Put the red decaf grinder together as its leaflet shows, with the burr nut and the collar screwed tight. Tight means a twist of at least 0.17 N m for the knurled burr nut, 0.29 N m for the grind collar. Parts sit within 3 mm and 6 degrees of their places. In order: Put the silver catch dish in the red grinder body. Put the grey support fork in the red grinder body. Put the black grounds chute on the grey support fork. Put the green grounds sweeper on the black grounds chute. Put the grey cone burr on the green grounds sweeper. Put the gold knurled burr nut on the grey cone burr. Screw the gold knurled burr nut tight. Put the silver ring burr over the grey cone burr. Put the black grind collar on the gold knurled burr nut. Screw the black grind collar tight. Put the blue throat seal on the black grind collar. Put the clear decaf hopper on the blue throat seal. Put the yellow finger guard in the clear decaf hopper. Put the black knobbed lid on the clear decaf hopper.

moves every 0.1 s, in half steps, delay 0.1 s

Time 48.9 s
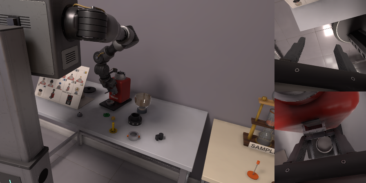C524 R468650569528587541583500443059e492546526 L336593552500600500560500420066e280503542

R500510500
R500512500
R500512500
R500512498e504518494
R500510498e508524490
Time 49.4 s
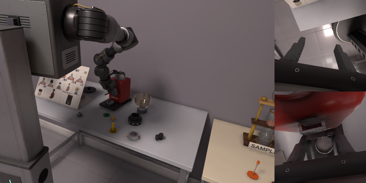C524 R468653570528587541582500443059e491548526 L336593552500600500560500420066e280503542

R502508500e506518492
R500504500
R500500498
hold
hold
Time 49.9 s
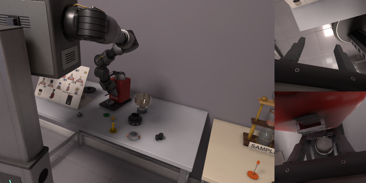C524 R468654569528586542583500444059e492551525 L336593552500600500560500420066e280503542

R500500500500500500500
hold
hold
R500500500500500500511
hold
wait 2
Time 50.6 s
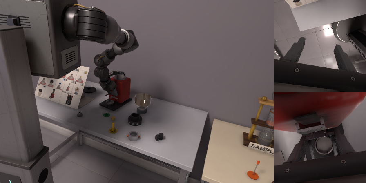C524 R468654569529586541583500444065e492551525 L336593552500600500560500420066e280503542

hold
hold
R498490496
R494478490
R492466482500502500500
R495460472500510500500
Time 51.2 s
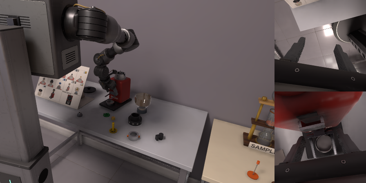C524 R467651568528587541582500443070e493550525 L336593552500600500560500420066e280503542

R515460460500528500500
R535464447500548500496e492480508
R553468435498566500500e484460516
R565468427498576500495e480440520
R569470423498582500500e486430518
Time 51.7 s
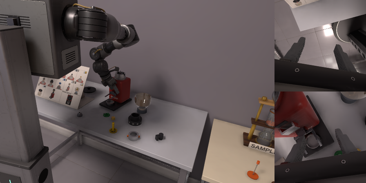C524 R475642555541587528556501417064e493544527 L336593552500600500560500420066e280503542

R571472419498584500497e504442508
R573478417498584502500e520450500
R575484417498584502500e546466487
R575490419498582502500e568484475
R575496419498582502497
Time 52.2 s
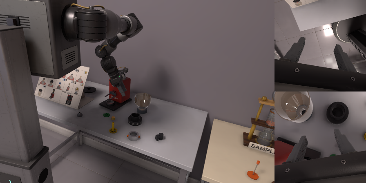C524 R492636535547588494487501401061e496531528 L336593552500600500560500420066e280503542

R575502425498582502500
R575504431500582502500
R577506435500582502500
R577508437500582502496
R575512441500580502500e583508426
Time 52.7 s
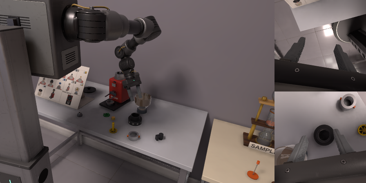C524 R512636516530589465424500435054e520532515 L336593552501600500560500420066e280503542

R577516443502580500500e577506423
R573518445502580500500e571512419
R571520443502580500496e566514413
R569524443502580500500e558516413
R569528443502580500497e550520413
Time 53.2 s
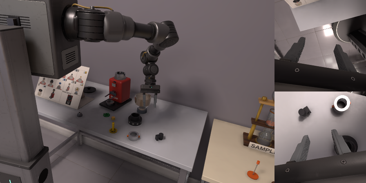C524 R531641502499589455400500502050e539534494 L336593552500600500560500420066e280503542

R569530445502580500500e542520415
R565532447504580500500
R563538447502580498500
R559542449502578498500
R545546455502570498500
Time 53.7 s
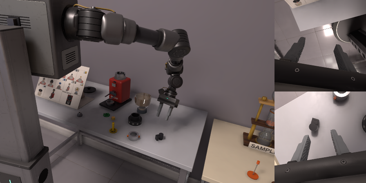C524 R548650487470590468427500568047e549541473 L336593552500600500560500420066e280503542

R533548461502562498500
R516540476502544500500
R502528490502526500500
R496514498502512498500
hold
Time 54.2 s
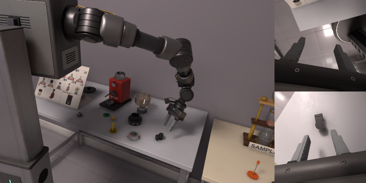C524 R553660480461590483460500592047e551548461 L336593552500600500560500420066e280503542

R500500500500500500500
hold
hold
hold
R496508498
R490518498
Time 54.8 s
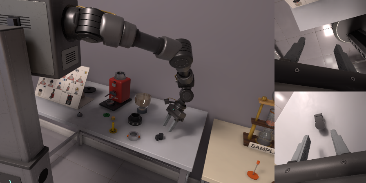C524 R553660480461590484461500592047e551549461 L336593552500600500560500420066e280503542

R482534494
R480544492500502498500
R478550490
R480546492
R484536494
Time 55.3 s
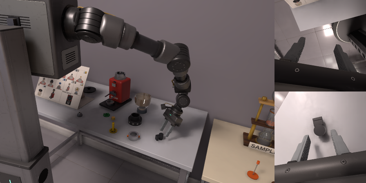C524 R549669479461591484462500592047e549555461 L336593552500600500560500420066e280503542

R488526496
hold
R498504498
hold
hold
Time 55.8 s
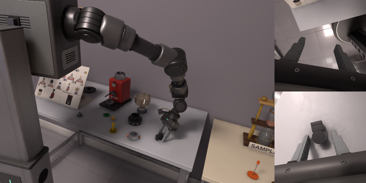C524 R546675478461591484462500592047e547559462 L336593552500600500560500420066e280503542

R500500500500500500460
R500500500500500500460
R498500500500500500460
R498500500500500500460
R500500500500500500472
hold
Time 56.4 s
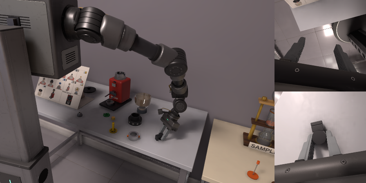C524 R546675478461591484462500592027e547559462 L336593552500600500560500420066e280503542

hold
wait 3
R500488500e506484500
R498474502500496500500
R494456508500478500500
R488444520500456502500
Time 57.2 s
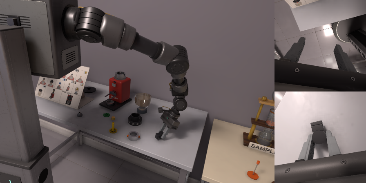C524 R546671478462591483460500592027e548556462 L336593552500600500560500420066e280503542

R475440540500434502500
R463446557498422500500
R455454567498418500500
R451460569498418500500
R445466569500416500500
